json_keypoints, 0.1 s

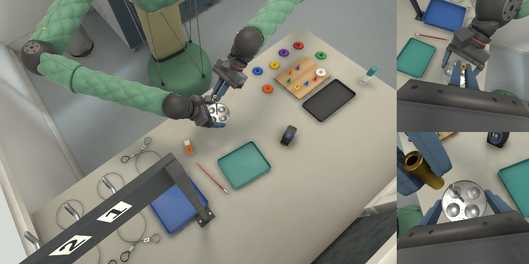R 874 -158 849, 12 69 -72, 98 -18 0, 98. L 866 -154 959, 12 -66 -75, -98 -17 0, 11. Camera 1282 -388 1682, -41 14 -90, 49 86 -9
{"right": {"points": [859.8, -240.1, 935.4, 816.4, -147.2, 849.6, 932.4, -168.1, 849.3]}, "left": {"points": [852.3, -75.3, 1048.6, 851.0, -156.8, 959.2, 881.3, -151.4, 959.2]}}

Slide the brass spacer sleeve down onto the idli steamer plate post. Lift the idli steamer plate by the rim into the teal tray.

{"right": {"points": [859.5, -240.0, 935.7, 820.9, -148.0, 849.8, 927.4, -167.2, 849.7]}, "left": {"points": [858.5, -75.8, 1046.7, 862.6, -156.4, 957.3, 882.3, -152.9, 957.4]}}
